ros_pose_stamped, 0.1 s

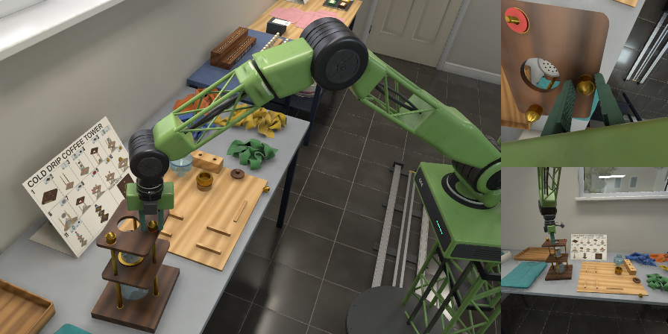R 1005 272 318, 0 0 -100, -98 -19 0, 32. Base. Camera 816 1062 1189, -4 -78 -63, -99 -3 10
pose: {position: {x: 1.0048, y: 0.2719, z: 0.3183}, orientation: {x: 0.771, y: -0.637, z: 0.000, w: 0.001}}
gripper: {position: 0.0324}
base: {forward: 0.0000, left: 0.0000, turn_left: 0.000}

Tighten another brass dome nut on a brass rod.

pose: {position: {x: 1.0046, y: 0.2721, z: 0.3182}, orientation: {x: 0.870, y: -0.494, z: 0.000, w: 0.001}}
base: {forward: 0.0000, left: -0.0001, turn_left: 0.000}
